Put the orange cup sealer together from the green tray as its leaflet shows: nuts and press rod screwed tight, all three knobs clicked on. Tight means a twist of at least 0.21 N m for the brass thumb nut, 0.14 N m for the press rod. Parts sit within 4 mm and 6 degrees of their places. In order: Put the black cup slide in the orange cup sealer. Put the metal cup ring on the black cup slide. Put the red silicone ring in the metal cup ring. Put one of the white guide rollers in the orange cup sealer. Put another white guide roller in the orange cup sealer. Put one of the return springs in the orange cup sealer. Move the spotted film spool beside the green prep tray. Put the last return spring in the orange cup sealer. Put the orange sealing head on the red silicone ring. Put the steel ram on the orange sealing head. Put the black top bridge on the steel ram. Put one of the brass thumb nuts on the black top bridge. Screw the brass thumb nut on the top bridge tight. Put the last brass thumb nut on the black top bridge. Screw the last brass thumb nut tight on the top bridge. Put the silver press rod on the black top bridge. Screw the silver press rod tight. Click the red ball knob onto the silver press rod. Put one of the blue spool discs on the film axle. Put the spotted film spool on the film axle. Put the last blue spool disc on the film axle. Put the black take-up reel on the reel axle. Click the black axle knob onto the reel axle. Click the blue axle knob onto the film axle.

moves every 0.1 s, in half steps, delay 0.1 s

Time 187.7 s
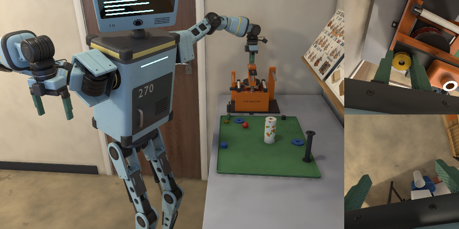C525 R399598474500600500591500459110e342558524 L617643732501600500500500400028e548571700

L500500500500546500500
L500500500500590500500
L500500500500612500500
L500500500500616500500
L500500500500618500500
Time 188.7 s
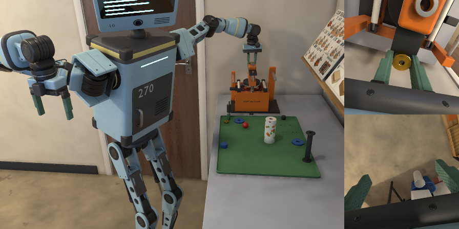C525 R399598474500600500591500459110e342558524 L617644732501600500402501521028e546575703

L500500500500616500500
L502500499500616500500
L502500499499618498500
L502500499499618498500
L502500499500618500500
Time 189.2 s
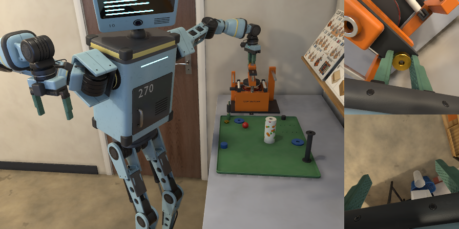C525 R399598474500600500591500459110e342558524 L617644732501600500475501597028e545577704

L502500499500618500500
L502500499499618498500
L502500499499618498500
L502500499500616500500
L502500499500616500500
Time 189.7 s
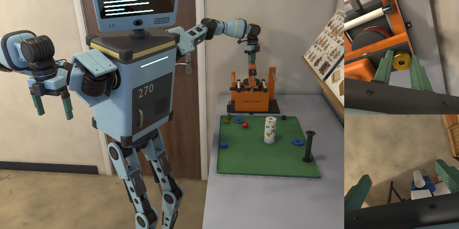C525 R399598474500600500591500459110e342558524 L617644732501600500575499566028e544579705

L502500499499618498500
L502500499500618500500e502498499
L502500499500618500500
L502500499499618498500
L502500499500618500500
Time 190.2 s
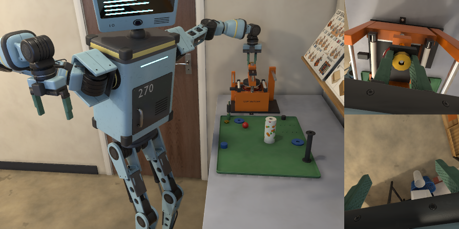C525 R399598474500600500591500459110e342558524 L617644732501600500592499462028e544580705

L502500499500612500500
L502500499499572498500
L502500499500528500500
hold
hold
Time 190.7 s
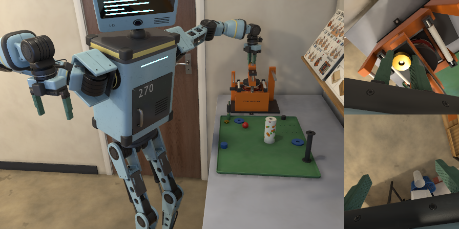C525 R399598474500600500591500459110e342558524 L617644732501600500550499413028e544581706

L502500499500500500510
L502500499500500500508
hold
hold
L498500501500494500500
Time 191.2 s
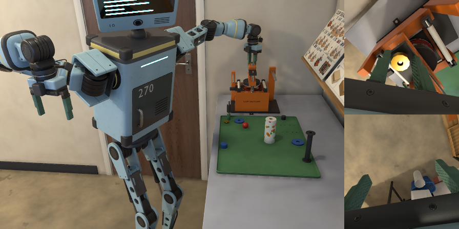C525 R399598474500600500591500459110e342558524 L617644732501600500549499413036e544581706

L500500500500454500500
L500500500500410500500
L500500500500388500500
L500500500500382500500
L500500500500382500500
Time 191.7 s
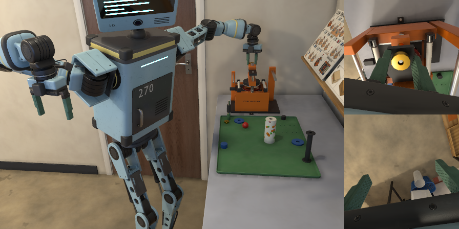C525 R399598474500600500591500459110e342558524 L617644732501600500593499463036e544580706

L500500500500384500500
L500500500500384500500
L500500500500382500500
L500500500500382500500
L500500500500384500500e504490495
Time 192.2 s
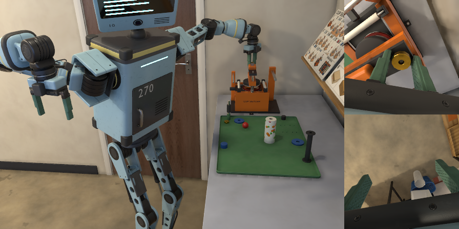C525 R399598474500600500591500459110e342558524 L617644732501600500567499575036e545579705

L500500500500384500500
L500500500500382500500
L500500500498382501500
L498502501498384501500
L500502500500384500500
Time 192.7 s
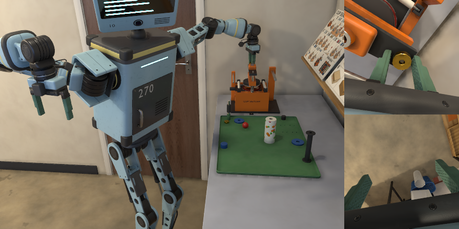C525 R399598474500600500591500459110e342558525 L617644732501600500474501596036e545577704

L500502500500382500500
L500502500500382500500e503488494
L500502500500382500500
L500502500500382500500
L500502500500384500500
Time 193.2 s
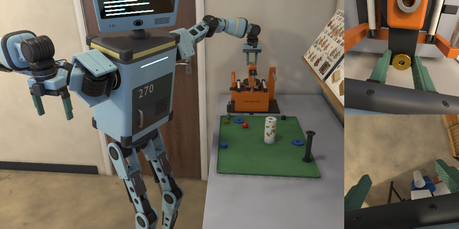C525 R399598474500600500591500459110e342558524 L617643732501600500400501508036e546575703

L500502500500384500500
L501502502500382500500
L500502500500382500500
L500502500500382500500e507488492
L500502500500382500500
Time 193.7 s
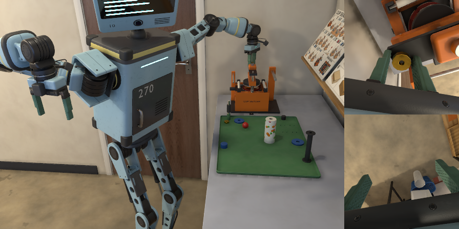C525 R399598474500600500591500459110e342558525 L617643732501600500448500415036e547573702

L501502502500388500500
L501502502500428500500
L501502502500472500481
hold
hold
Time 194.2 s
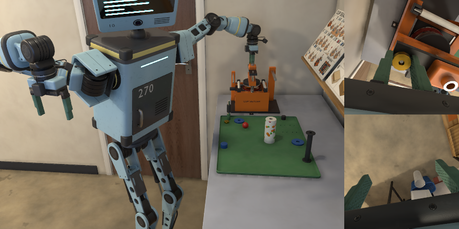C525 R399598474500600500591500459110e342558524 L617643732501600500500500400029e548572701

hold
L500502500500506500500
L500502500500546500500
L500502500500592500500
L500502500500612500500e496506505
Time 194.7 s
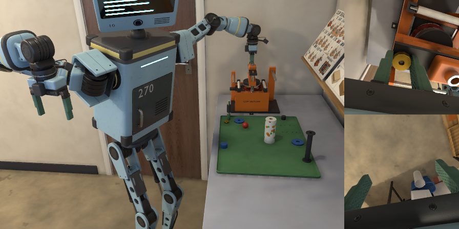C525 R399598474500600500591500459110e342558524 L617644732501600500477500403029e548572701

L500502500500616500500
L500502500500618500500
L500502500500618500500
L500502500500618500500
L500502500500618500500
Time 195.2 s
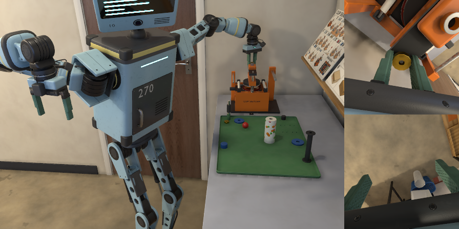C525 R399598474500600500591500459110e342558524 L617644732501600500403501477029e546574703

L500502500500618500500
L500502500500618500500
L502502499500618500500e498504501
L502502499500618500500
L502502499500616500500
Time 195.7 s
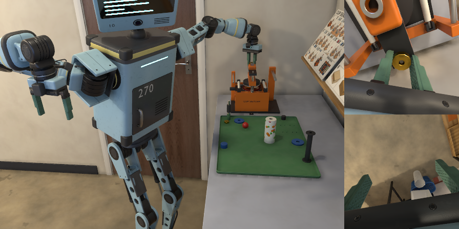C525 R399598474500600500591500459110e342558524 L617644732502600500436501577029e545576704

L502502499500616500500
L502502499500618500500
L502502499500618500500
L502502499500618500500
L502502499500618500500
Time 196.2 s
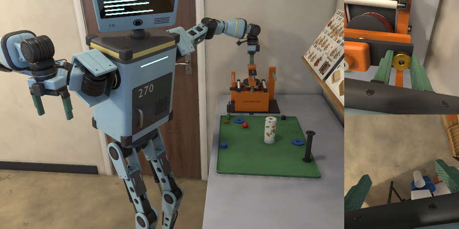C525 R399598474500600500591500459110e342558524 L617644732501600500540500592029e545578705

L502502499500618500500
L502502499500616500500
L502502499500616500500
L502502499500618500500
L502502499500618500500
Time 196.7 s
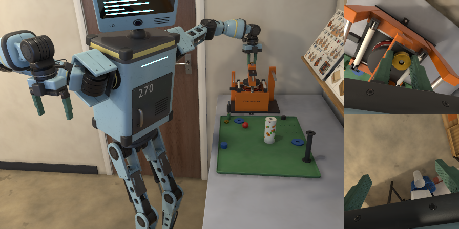C525 R399598474500600500591500459110e342558524 L617644732501600500600499494029e544580706

L502502499500618500500
L502502499500618500500
L502502499500612500500
L502502499500572500500
L502502499500528500500
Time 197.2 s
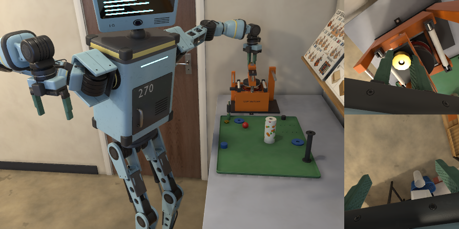C525 R399598474500600500591500459110e342558524 L617644732501600500555499416029e544581706

hold
hold
L502502499500498500510
L502502499500498500507
hold
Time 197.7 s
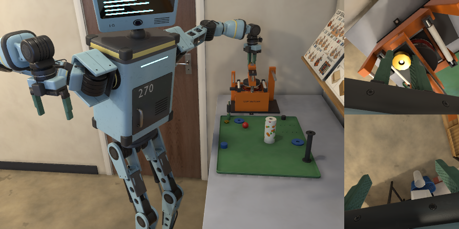C525 R399598474500600500591500459110e342558524 L617644732501600500550499413035e544581706

L502502499500500500500
L500502500500494500500
L500502500500454500500
L500502500500408500500
L500502500500388500500
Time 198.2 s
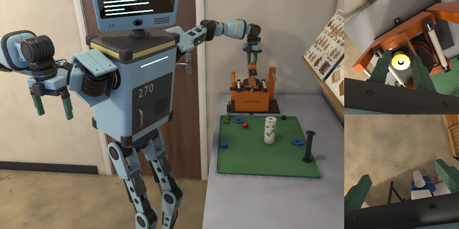C525 R399598474500600500591500459110e342558524 L617644732501600500569499427036e544581706

L501502502500384500500e504490495
L501502502500382500500
L500502500500382500500
L502502499500382500500
L501502502500382500500
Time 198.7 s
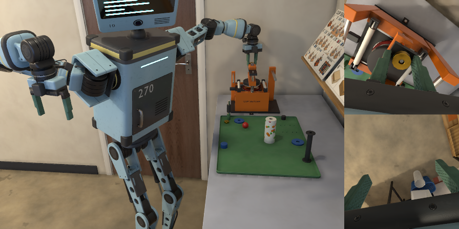C525 R399598474500600500591500459110e342558524 L617644732501600500596499528036e544579705

L501504502500382500500
L500502500500382500500
L502502499500384500500
L501504502500384500500
L500504500500382500500
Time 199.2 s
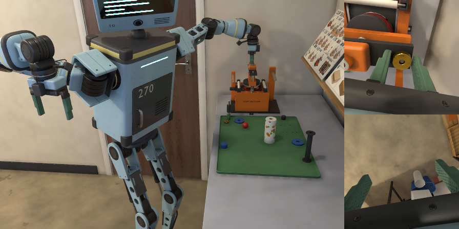C525 R399598474500600500591500459110e342558525 L617644732501600500518500598036e545578705

L500504500500382500500
L503504501500382500500e505488493
L503504501500382500500
L500504500500382500500
L501504502499382498500
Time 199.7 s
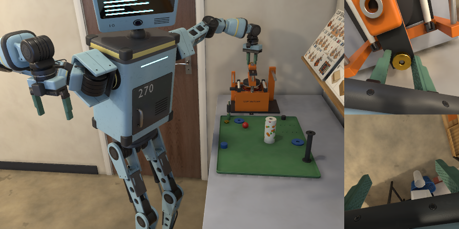C525 R399598474500600500591500459110e342558524 L617644732501600500414501551036e546576703

L501504502500382500500
L500504500500382500500
L500504500500382500500
L501504502500382500500
L501504502500382500500
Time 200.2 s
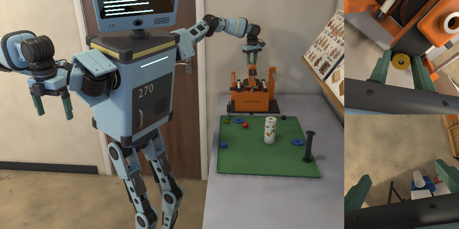C525 R399598474500600500591500459110e342558524 L617643732501600500411501455036e546574703

L500504500500382500500e509488491
L500504500500382500500
L501504502500388500500
L503504501500428500500
L503504501500472500481
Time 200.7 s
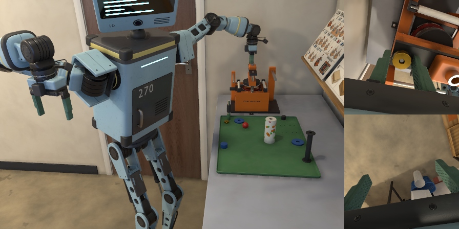C525 R399598474500600500591500459110e342558524 L617644732501600500494500400036e548572701

hold
hold
hold
L503504501500506500500
L503504501500544500500
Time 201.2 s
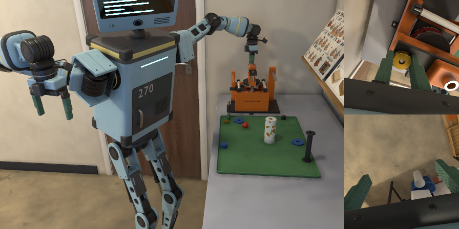C525 R399598474500600500591500459110e342558524 L617643732501600499499499400027e548572701

L503504501500588500500
L503504501500608500500
L502504499500614500500
L502504499499614498500
L502504499499614498500e497502504
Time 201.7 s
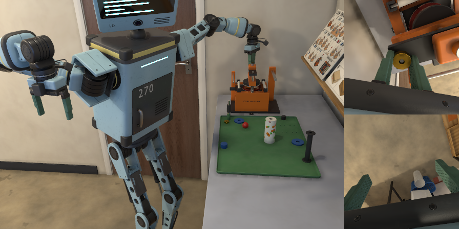C525 R399598474500600500591500459110e342558524 L617644732501600500426501433027e547574702

L502504499500614500500
L502504499500614500500
L501504497500614500500
L501504497500614500500
L501504497500616500500
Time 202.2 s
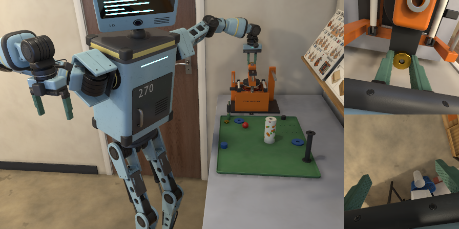C525 R399598474500600500591500459110e342558524 L617644732501600500405501531027e546575703

L501504497500616500500
L501504497500614500500
L499504498500614500500
L499504498500614500500
L499504498500614500500
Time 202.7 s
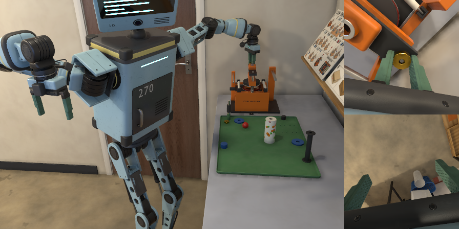C525 R399598474500600500591500459110e342558524 L617644732502600500480501598027e545577705

L499504498500614500500
L500504500500614500500
L500504500500616500500
L500504500500614500500
L500504500500614500500
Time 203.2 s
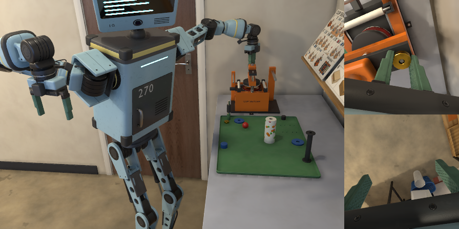C525 R399598474500600500591500459110e342558524 L617644732501600500575499566027e545579705

L500504500500614500500
L501504502500614500500
L503504501500610500500
L503504501500576500500
L503504501500536500500
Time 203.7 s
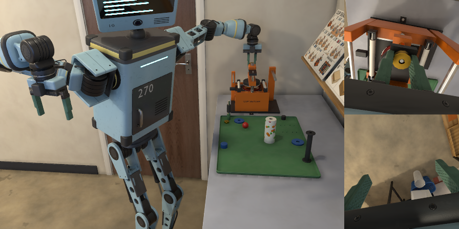C525 R399598474500600500591500459110e342558524 L617644732501600500596499472027e544581706

L503504501500518500500
L503504501500514500500
L503504501500512500500
L503504501500512500500
L503504501500520500500
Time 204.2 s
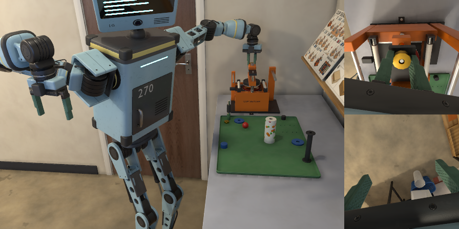C525 R399598474500600500591500459110e342558524 L617644732501600500590499457027e544581706

L503504501500528500500
L503504501500526500500
L503504501500518500500
L503504501500514500500
L503504501500512500500
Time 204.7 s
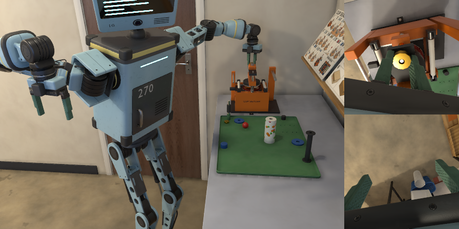C525 R399598474500600500591500459110e342558524 L616644732501600500581499442027e544581706

L503504501500512500500
L503504501500514500500
L503504501500522500500
L503504501500528500500
L504504500500524500500
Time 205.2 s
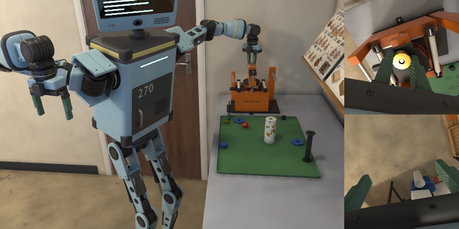C525 R399598474500600500591500459110e342558524 L616644732501600500571499430027e544581706

L503502501500490500500
hold
hold
hold
hold
L503500501500516500500
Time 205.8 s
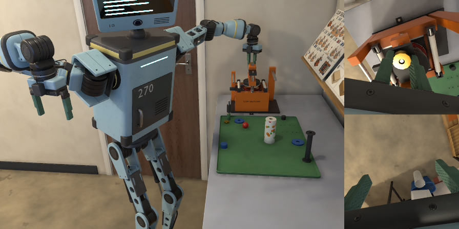C525 R399598474500600500591500459110e342558524 L616644732501600500574499433027e544581706

L505498502500528500500
L505498502500522500500
hold
hold
L505498502500518500500
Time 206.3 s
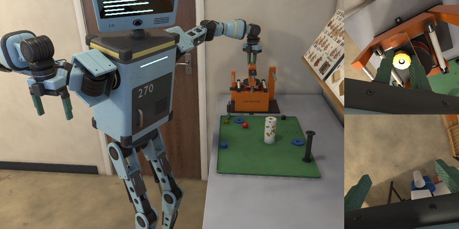C525 R399598474500600500591500459110e342558524 L616644732501600500566499424027e544581706

L505498502500530500500
L505498502502524499500
hold
hold
L503500501500502500512
